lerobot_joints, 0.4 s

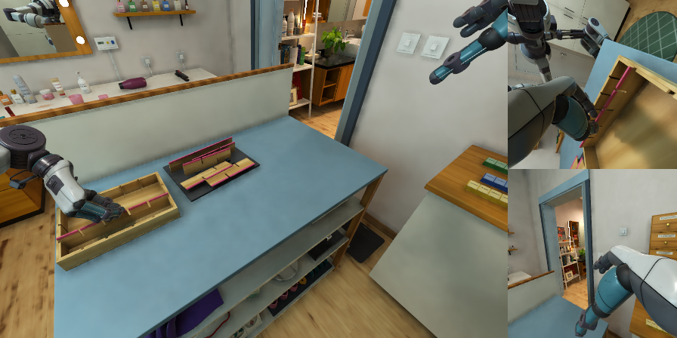R joints 80 52 -12 133 42 -91 77, 679 -278 1328, 62 38 -69, 77 -48 42, 119, tips 21 -14 152, 30 130 154, 6 130 155. L joints 85 83 -70 96 139 -83 -148, 568 453 924, 36 -48 -80, 75 65 -6, 9, tips 21 -43 153, 29 -73 154, 6 -74 154. Torso joints 434. Base. Camera 222 11 1399, 77 10 -63, 13 -99 0
{"right_j1.pos": 80.3, "right_j2.pos": 52.5, "right_j3.pos": -12.2, "right_j4.pos": 132.9, "right_j5.pos": 41.7, "right_j6.pos": -90.9, "right_j7.pos": 77.0, "right_grip.pos": 100, "right_thumb_x.pos": 21.3, "right_thumb_y.pos": -13.6, "right_thumb_z.pos": 151.9, "right_index_x.pos": 29.9, "right_index_y.pos": 129.6, "right_index_z.pos": 153.6, "right_middle_x.pos": 5.7, "right_middle_y.pos": 130.3, "right_middle_z.pos": 154.5, "left_j1.pos": 85.4, "left_j2.pos": 83.0, "left_j3.pos": -69.6, "left_j4.pos": 95.8, "left_j5.pos": 138.5, "left_j6.pos": -82.8, "left_j7.pos": -147.6, "left_grip.pos": 8, "left_thumb_x.pos": 20.8, "left_thumb_y.pos": -43.3, "left_thumb_z.pos": 152.6, "left_index_x.pos": 28.8, "left_index_y.pos": -72.7, "left_index_z.pos": 154.3, "left_middle_x.pos": 6.1, "left_middle_y.pos": -73.5, "left_middle_z.pos": 153.7, "t1.pos": 433.8, "forward.pos": 0.0, "left.pos": 0.0, "turn_left.pos": 0.0}

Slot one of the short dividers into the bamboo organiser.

{"right_j1.pos": 80.3, "right_j2.pos": 52.5, "right_j3.pos": -12.2, "right_j4.pos": 132.9, "right_j5.pos": 41.7, "right_j6.pos": -90.9, "right_j7.pos": 77.0, "right_grip.pos": 100, "right_thumb_x.pos": 21.2, "right_thumb_y.pos": -13.5, "right_thumb_z.pos": 151.9, "right_index_x.pos": 30.0, "right_index_y.pos": 129.5, "right_index_z.pos": 153.6, "right_middle_x.pos": 5.7, "right_middle_y.pos": 130.2, "right_middle_z.pos": 154.5, "left_j1.pos": 90.9, "left_j2.pos": 83.2, "left_j3.pos": -71.0, "left_j4.pos": 101.0, "left_j5.pos": 138.5, "left_j6.pos": -66.2, "left_j7.pos": -125.4, "left_grip.pos": 10, "left_thumb_x.pos": 20.9, "left_thumb_y.pos": -42.3, "left_thumb_z.pos": 152.6, "left_index_x.pos": 29.3, "left_index_y.pos": -73.6, "left_index_z.pos": 154.3, "left_middle_x.pos": 6.1, "left_middle_y.pos": -74.5, "left_middle_z.pos": 154.0, "t1.pos": 433.5, "forward.pos": 0.0, "left.pos": 0.0, "turn_left.pos": 0.0}
